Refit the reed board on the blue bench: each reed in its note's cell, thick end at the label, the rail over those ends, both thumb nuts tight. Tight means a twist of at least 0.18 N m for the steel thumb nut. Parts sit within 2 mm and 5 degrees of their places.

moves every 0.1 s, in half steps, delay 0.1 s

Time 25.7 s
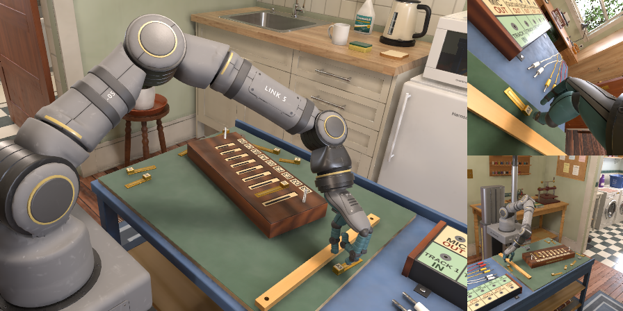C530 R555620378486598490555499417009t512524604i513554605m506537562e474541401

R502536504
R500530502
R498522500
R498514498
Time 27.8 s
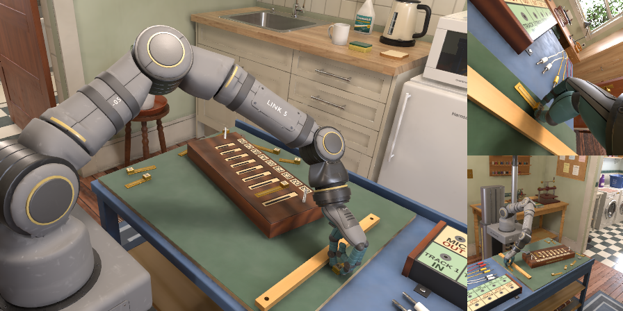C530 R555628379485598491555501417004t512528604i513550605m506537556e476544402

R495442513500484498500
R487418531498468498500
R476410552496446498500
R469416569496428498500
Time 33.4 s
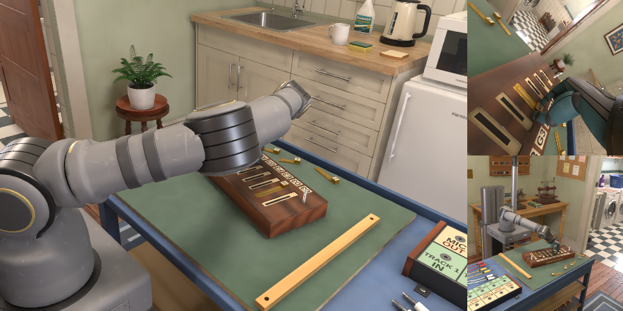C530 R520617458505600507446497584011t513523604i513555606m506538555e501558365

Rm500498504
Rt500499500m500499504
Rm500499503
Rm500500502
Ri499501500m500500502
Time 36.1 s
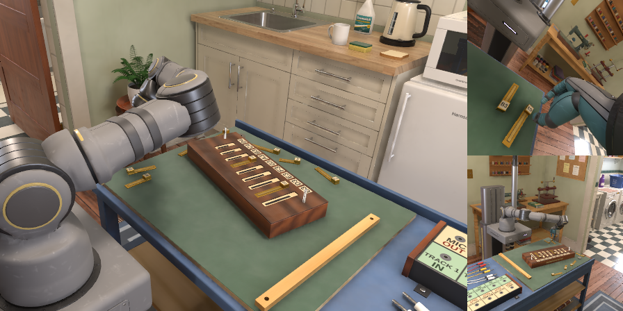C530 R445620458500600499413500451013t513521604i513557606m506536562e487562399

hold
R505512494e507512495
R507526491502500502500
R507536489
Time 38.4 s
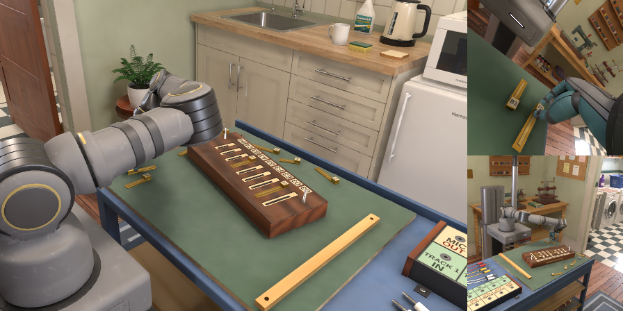C530 R446627456499600500413499451004t513527605i513551606m506536559e489565398

hold
Rm500500497
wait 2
R512488499500512500500
R524476499502524500500m500501499
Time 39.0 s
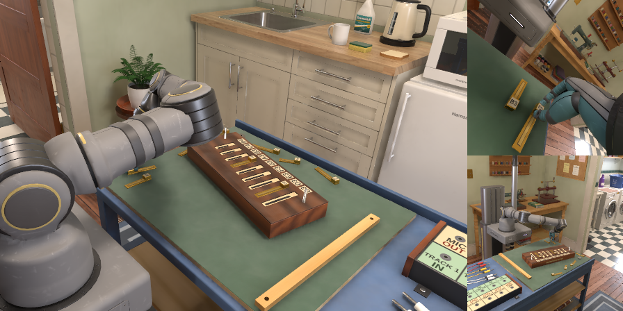C530 R446627456499600500413499451005t513527605i513551606m506536555e489565398

R545464497502548502500
R563460495504566504500
R577462492506586505500e549472399
R587464491506596505500e545470384
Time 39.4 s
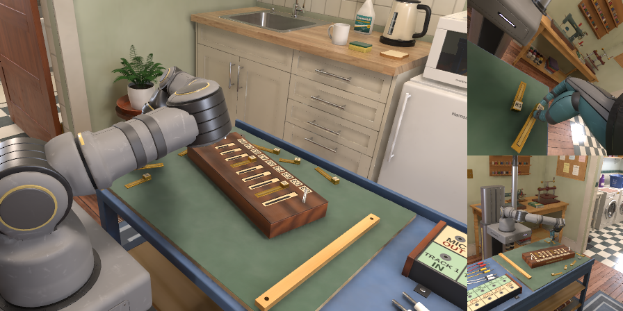C530 R453622456499600502403499476005t513526605i513550606m506537554e495561387

R591468492508602503500e535464379
R593470492508604503500e520458384
R593474492508604501500
R593476492506604501500
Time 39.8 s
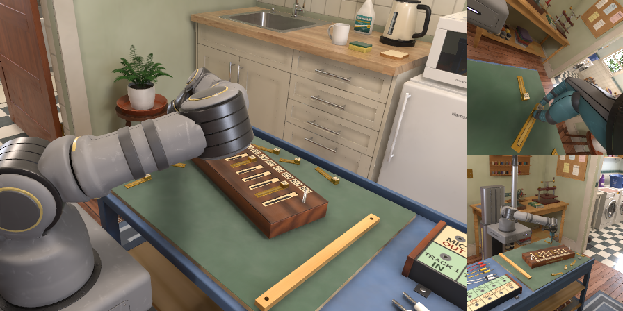C530 R467617455499600506406497533005t513526605i513550606m506537554e499554367

R593478492506604499500
R593480494506604497500
R593482494507604495500
R591484494507604495500
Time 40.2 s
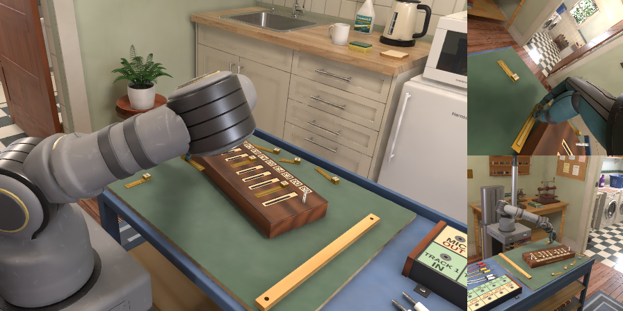C530 R481614454504600508434496575005t513526605i513550606m506537554e497545357

R591488494505604494500
R589490495503602494500
R583490497503592492500
R573488498503580492500
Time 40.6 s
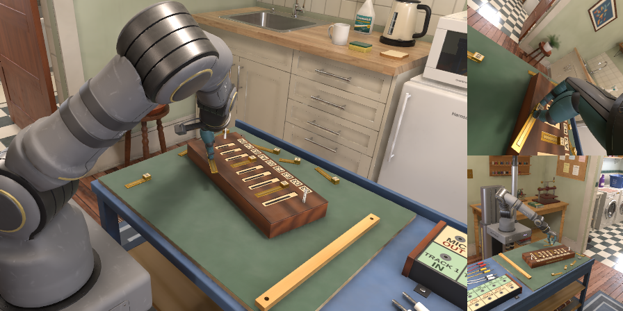C530 R498613453512599505494496600005t513526605i513550606m506537554e478523362

R564488499503572492500
R559490498503564494500t500508497i501492498
R554490502501560494500e413484583
R552492502501558494500e423496578
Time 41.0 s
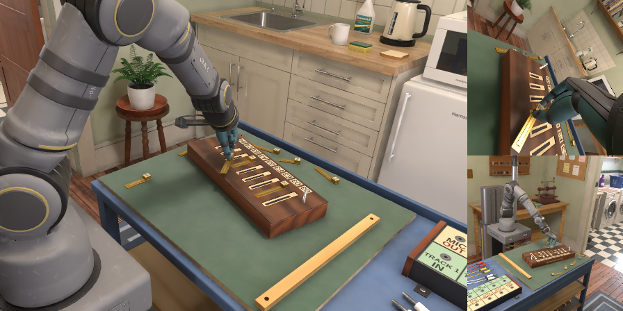C530 R507612452516599500530495595005t513526605i513550606m506537554e466517373

R552494500499558494500
R561500498497564494500
R564506499497570494500
R558512500495564493500
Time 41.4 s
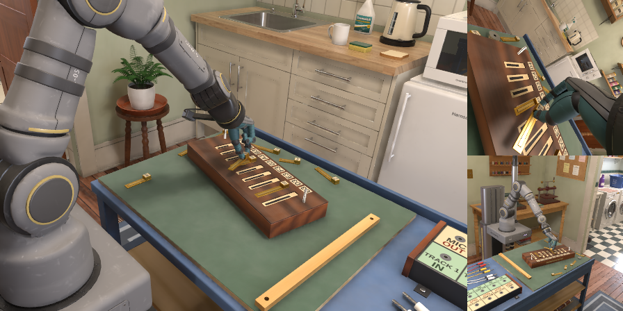C530 R517611451517598494563494577005t512526604i513550606m506537554e453518388

R544518501497548494500
R526516501497528494500
hold
R504504500498504498500
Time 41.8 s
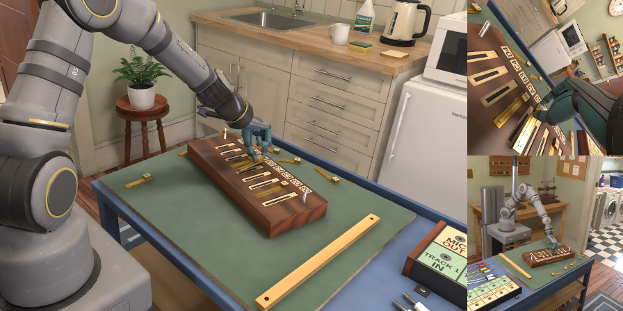C530 R524614451517598489580493559005t512526604i513550606m506537554e451522395

hold
hold
hold
hold
R502506498500502498500
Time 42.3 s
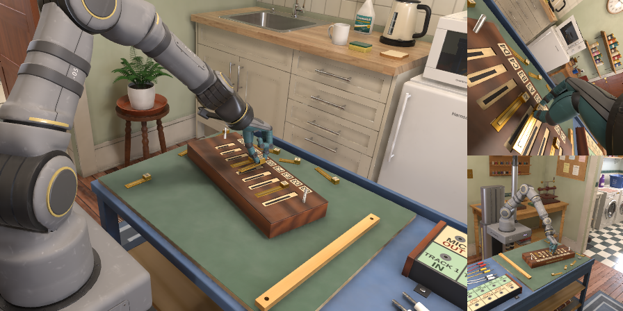C530 R524614452518598488581492558005t512526604i513550606m506537554e450523397

R502512498500504496500
R500512500500512496500
R498508502500518498500
R498504502500522500500
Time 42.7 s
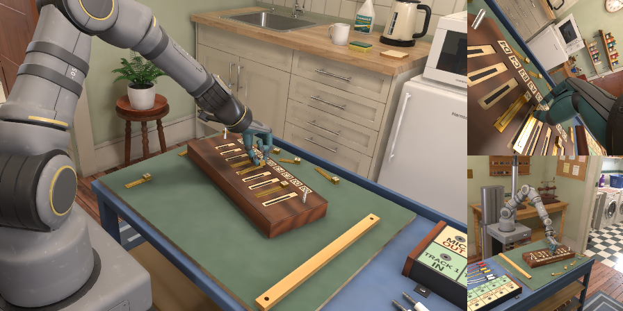C530 R524616452519597487584491553005t512526604i513550606m506537554e448525399

R498504502500522502500
R498502500500516504500
R498502500501508506500
R498504498505500509500
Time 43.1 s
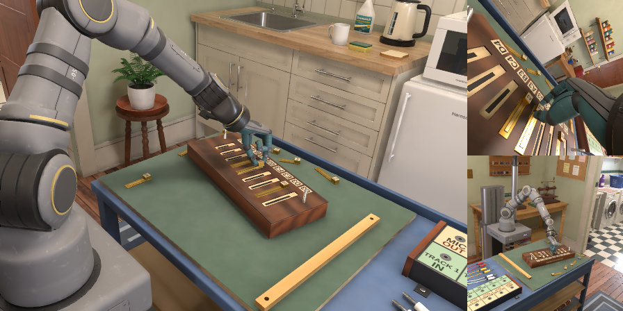C530 R524616452516598485589492545005t512526604i513550606m506537554e447526401

R502504496511496513500
R505504494516492518500
R507502493522492520500t501506499i501494498
R505500494519492514500t500502500i500498500
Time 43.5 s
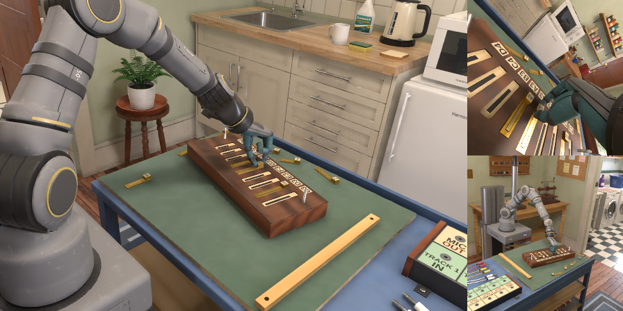C530 R524617452508599493588496547005t512527604i513551606m506537554e453524397

R504500496t500499500i500501500
R502500498504498502500t500499500i500501500
Rt500498500i500502500
Rt500497500i500502500
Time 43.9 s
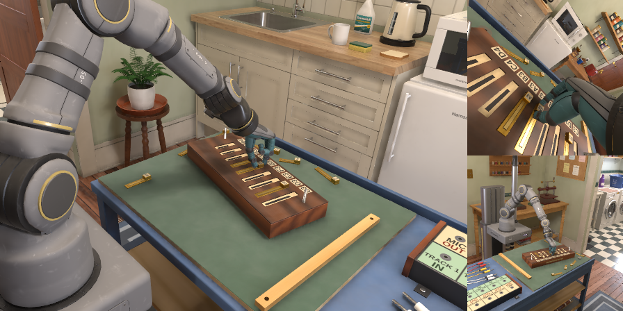C530 R524617451505600498587497549007t512525605i513552606m506537554e455523394

Rt500494500i499506500m500500501
Rt501493500i500505499m500501503
Rt501494500m499500504
Rt501496500
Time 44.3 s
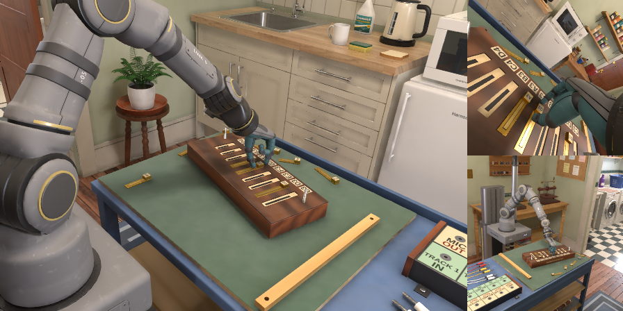C530 R524617451504600498587497549016t512519604i513558605m506538557e455523394

Ri500500499
Ri500499500m500500502
Rt501499500
Rm500500502
Rt501500500m500500502
hold
Rt500501500
R500492500m500500501
R500478500t500502500
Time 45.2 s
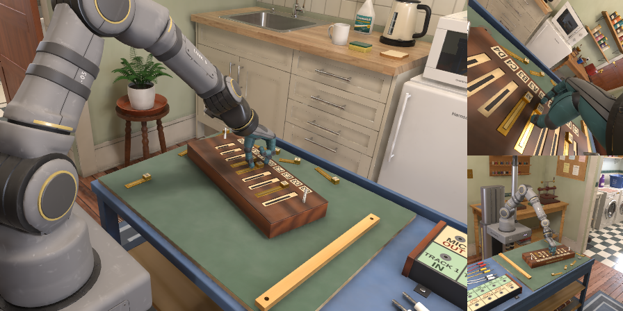C530 R524617451504600498587497549017t513518604i513557605m505537561e455523394

R502460500t500502500
R502438500t500503500
R502432498
R500438500
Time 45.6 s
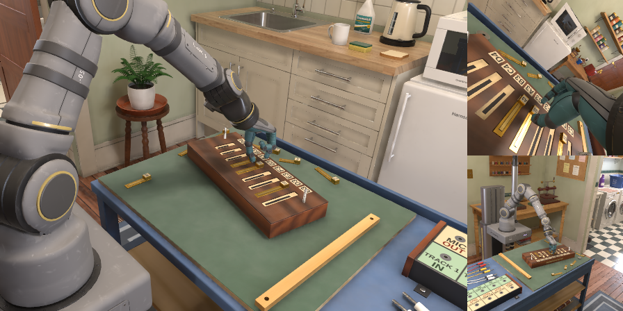C530 R524611452504600498587497549015t513520604i513557605m505537562e455520390

R500458498
R500478500
Rt499500500
hold
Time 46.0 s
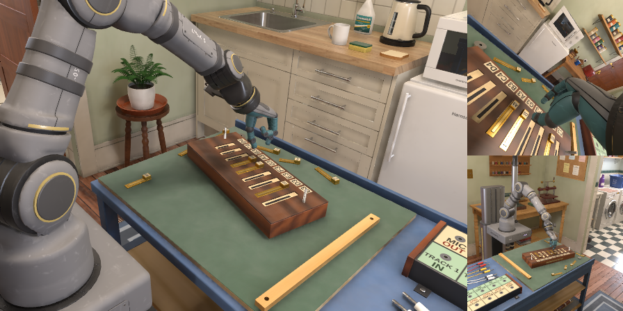C530 R524604451504600498587497549014t513521604i513557605m505537562e455518387

hold
B500501500
B501509500
B504524500
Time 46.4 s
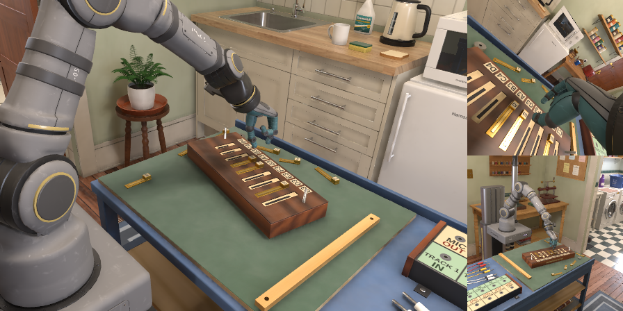C530 R523604452504600498587497549014t513521604i513557605m505537562e454518388

B506540499
B507548499
B506546499
R502498498 B505535500
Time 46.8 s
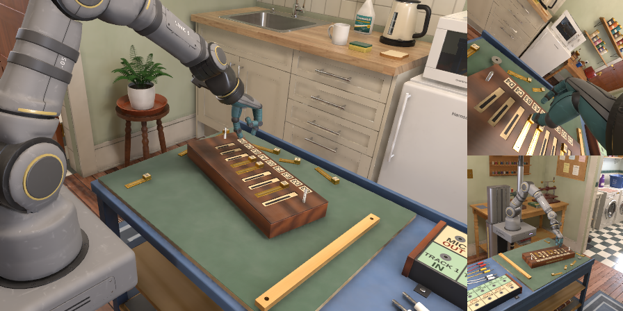C530 R514604465504600498587497548014t513521604i513557605m505537562e447518398

B503519500
hold
hold
hold
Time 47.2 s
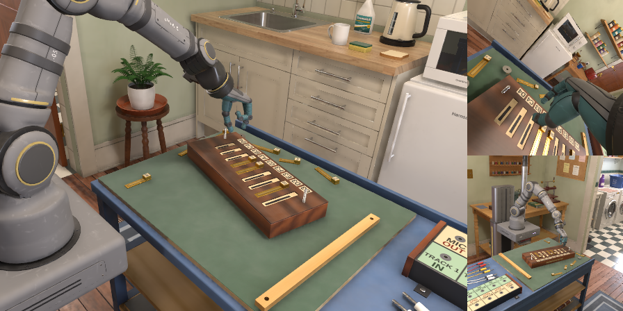C530 R510604470504600498587497548014t513521604i513557605m505537562e441518406

hold
hold
hold
R496496504502486502500t500501500i500498500
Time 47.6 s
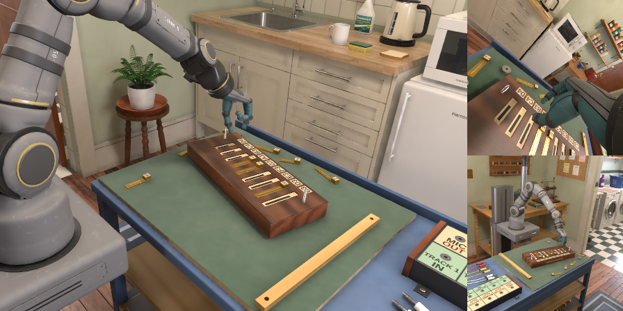C530 R510604470504600498587497548014t513521604i513557605m505537562e441518406

R487492511502470502500t500503499i500497499
R476494520504446504500t501512497i501489497m500500499
R467500527505426507500t500501500i500499500m500500501
R460508532505410509500t501508498i501492498m500500499
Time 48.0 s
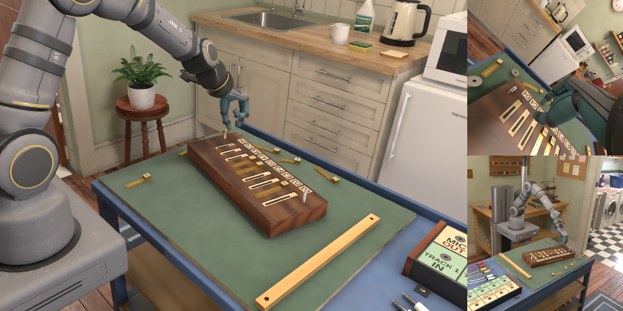C530 R508603472503600499577498564005t513527603i513551604m505537561e443517403

R456512538507400511500t499496502i499504502m500500501
R453512541507394513500t500504499i500496499m500499500
R453512543507390513500t499496501i499505501m500500501e621576455
R453514545506390515500t500497501
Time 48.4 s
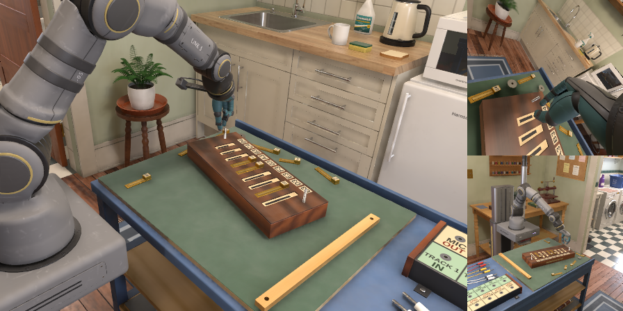C530 R499606479496600500525501597003t513528603i513550604m505536562e464524391

R451522545502388514500
R451530545501390514500
R451538543497390512500
R453544541495396512500
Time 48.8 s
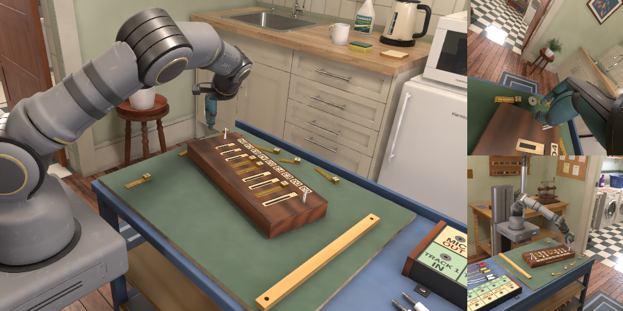C530 R491610487489599496463500593009t513524605i513554605m505537563e478542396

R456548538493406509500
R465550526493426507500
R476546518496450504500
R487532507498472502500
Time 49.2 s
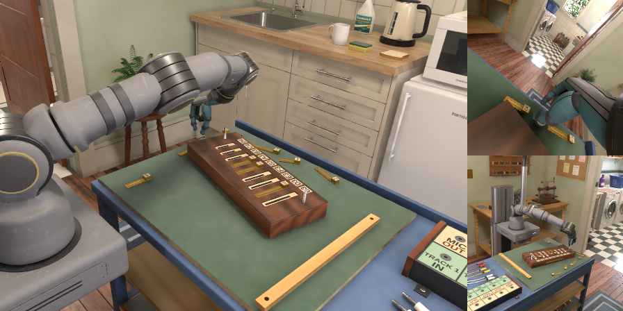C530 R485617491488599488427500569009t513524605i513554605m505537563e477557410

hold
R498504500
hold
hold
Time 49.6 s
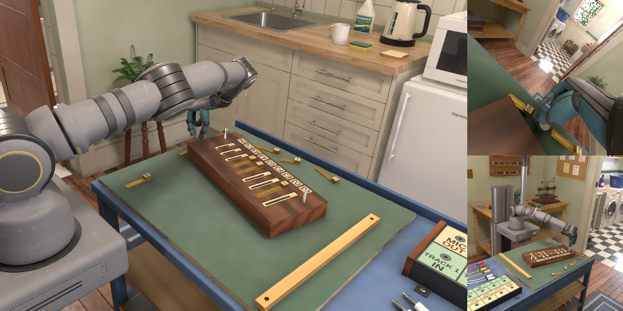C530 R483621492489598486422500562009t513524605i513554605m505537563e475563416

hold
R497510494
R493522487
R492530485
R491530487500498500500
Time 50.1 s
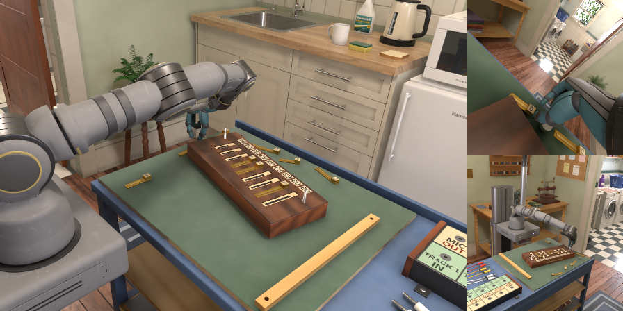C530 R482623491489598486422500563009t513524605i513554605m505537563e476562414

R493526491
R496520496
R498512498
hold
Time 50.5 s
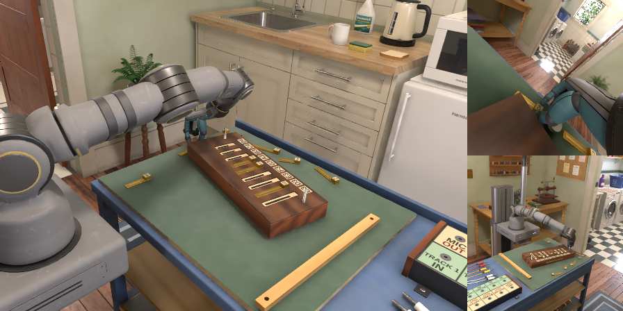C530 R482627490489598486421500562009t513524605i513554605m505537563e477563414

hold
Rt500504500i500499501
Rt500506500i500497501
Rt500506500i500496500
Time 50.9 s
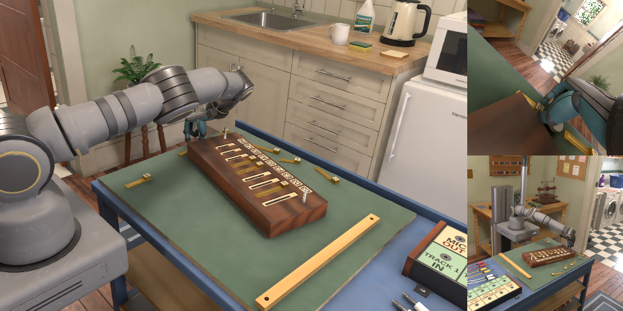C530 R482627490489598486421500562006t513527605i513554606m505537563e477563414

Rt500506500i501493500
Rt500502499i501496499
Rt500506498i501492498m500500498
R500500498t501507497i501492497m500500497
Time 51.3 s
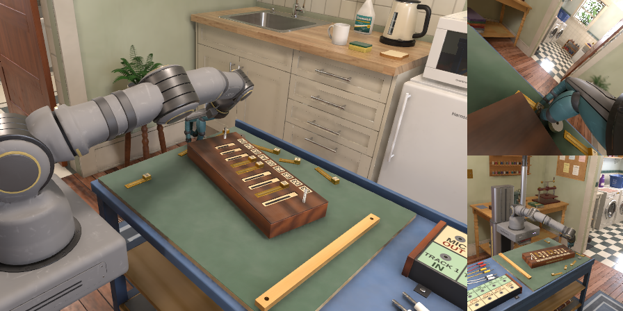C530 R482627490489598486421500562004t513528605i513551606m505537562e477563414

Rt501510497i501491497
Rm500500497
Rt501509498i501492498
hold
Rm500500497
hold
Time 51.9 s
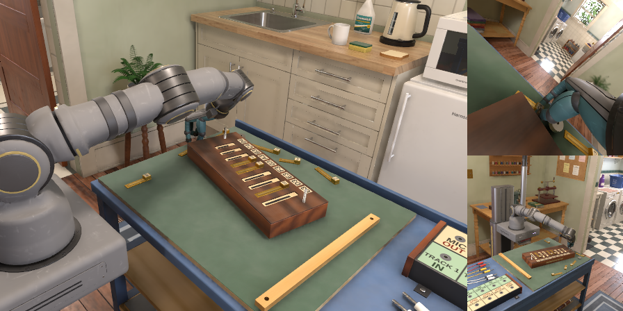C530 R482627490489598486421500562003t513529605i513551606m505537558e477563414

R502490498
R502474498m500500498
R509448495498504498500
R519422488498506496500
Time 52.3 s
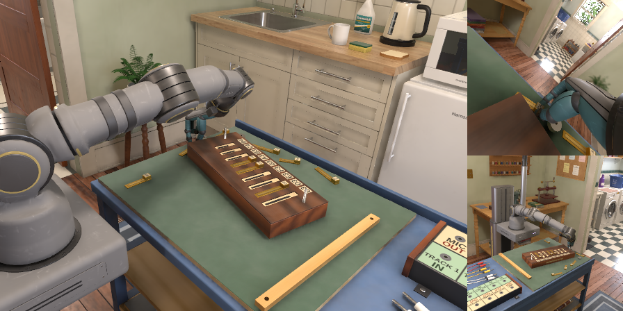C530 R482625490489598486422500562003t513529605i513551606m505537555e477562413

R541410476495512493500
R564412463493516489500
R586432451489522487500
R603458441488526485500
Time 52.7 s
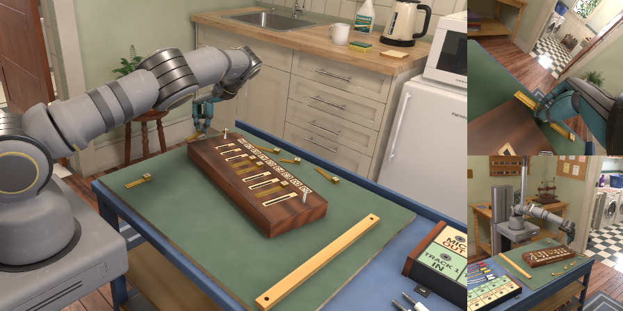C530 R491611485493598484427506568003t513529605i513551606m505537555e477553409

R607486439486528484500
R603508441485528486500
R583522453487524489500
R562530464491516491500
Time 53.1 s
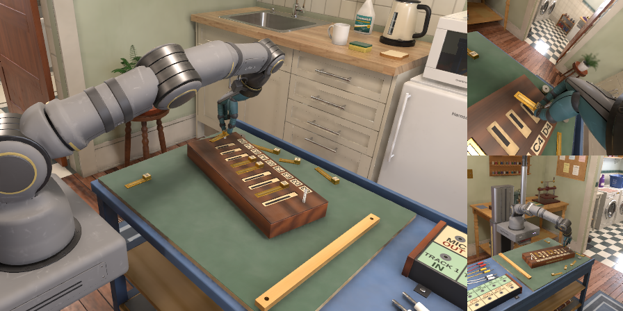C530 R507610475498597477440517578003t513529605i513551606m505537555e479553406

R537528478494510495500
R519518490
R506508497498502498500
hold
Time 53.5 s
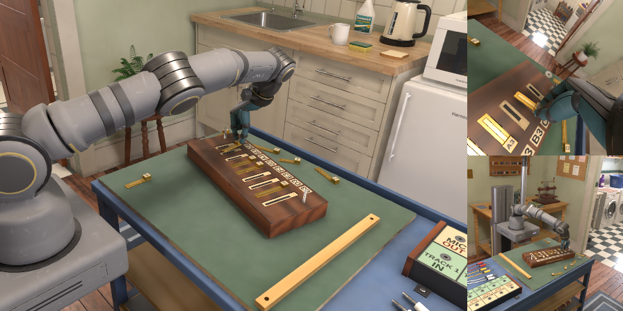C530 R512614472499597474443520580003t513529605i513551606m505537555e479555406

hold
R500498498
hold
hold
R502506500500498504500
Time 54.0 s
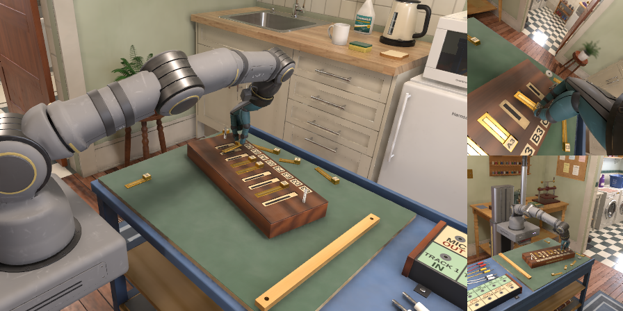C530 R512614472500597474444521580003t513529605i513551606m505537555e479555406

R502512500497498506500
R502514500497508506500
R500510502498520504500
R498506502498526502500
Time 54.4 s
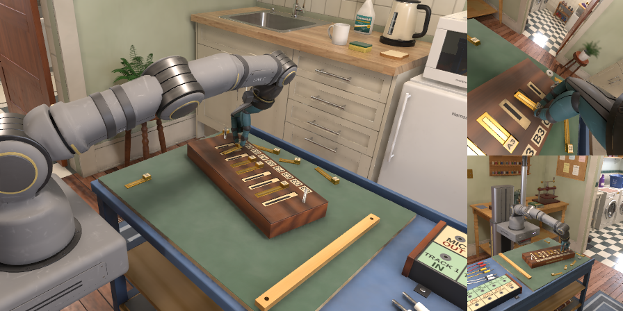C530 R512616473496596473446521581003t513529605i513551606m505537555e479557407

R496502502500526504500
R496502500502518504500
R498500498503510506500
R498502498505502509500
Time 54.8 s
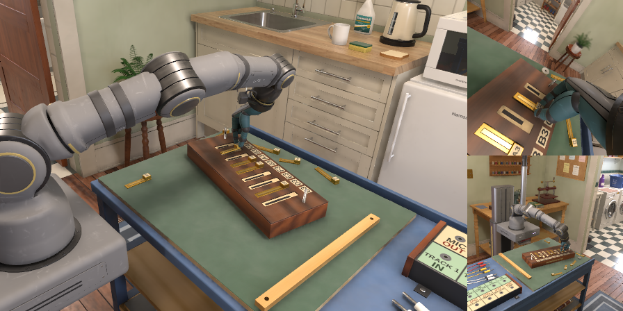C530 R512616473491596474455519587003t513529605i513551606m505537555e480555405

R500504496509496513500
R504504496516492516500
R507504495522488518500t501506498i501493498
R505502494519490514500t500502499i500498499
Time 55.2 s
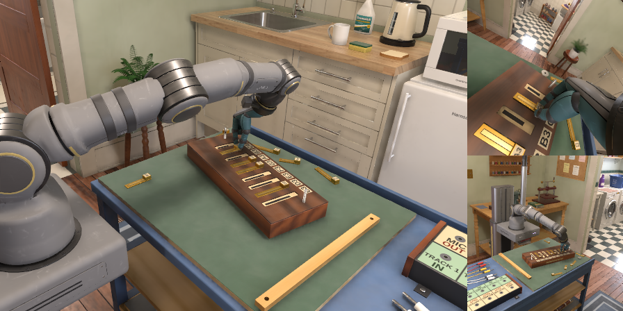C530 R512617473484597481451509587003t513529605i513551606m505537555e482559404

R502500496511494509500t500499500i500501500
Rt500499500
Rt500498500i500502500
Rt500498500i500502500
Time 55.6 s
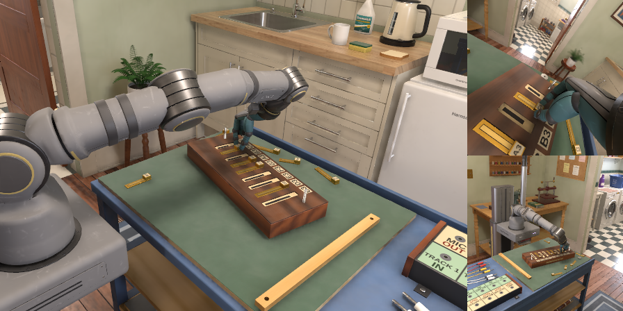C530 R512617472480597485449503586006t512527605i513553606m505537555e482562404

Rt500495500i499505500m500500501
Rm500500502
Ri500502499m500498504
Rm500498504
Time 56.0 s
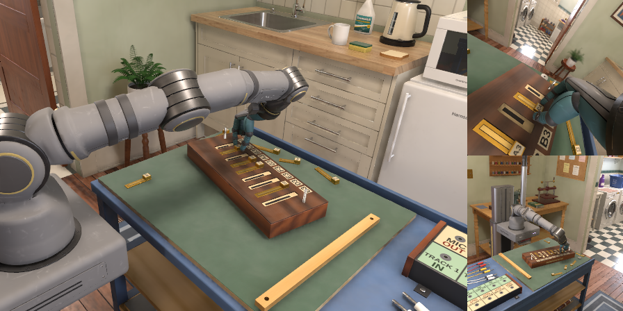C530 R512617472480597485449503586012t512523605i512557606m506537556e482562404

Rm500499503
Rm500500502
Rm500500502
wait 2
R500500500m500501501
Re495492508
